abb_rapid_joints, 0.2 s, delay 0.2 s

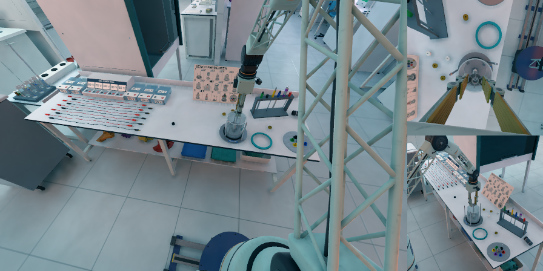R joints -10 43 101 0 36 98, 811 132 229, 1 0 -100, -100 -3 -1, 45. Torso joints 242. Base. Camera 55 224 865, 62 11 -78, 18 -98 0
MoveAbsJ [-9.6,42.6,100.6,-0.2,36.5,98.1], vmax, fine, tool0;
g_MoveTo 44.7;
Set_torso [241.5];
Set_base [0.0,0.0,0.0];

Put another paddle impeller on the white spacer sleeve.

MoveAbsJ [-9.6,43.5,100.1,-0.3,36.6,98.6], vmax, fine, tool0;
g_MoveTo 28.8;
Set_base [0.0,0.1,0.0];
